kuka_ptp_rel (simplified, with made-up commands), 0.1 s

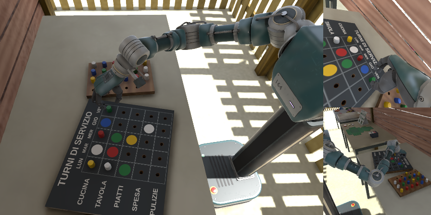R joints 53 37 -45 94 44 -76 27, 638 -136 103, 0 1 -100, 97 22 1, 34, tips 15 22 124, 24 71 126, 6 72 125, -10 41 66, -22 40 59. Torso joints 658. Base. Camera 574 315 715, -16 -55 -82, -98 18 7

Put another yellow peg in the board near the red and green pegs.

PTP_REL {A1 -1.47, A2 2.76, A3 1.36, A4 0.44, A5 1.20, A6 1.27, A7 -0.95}
GRIP(34.0)
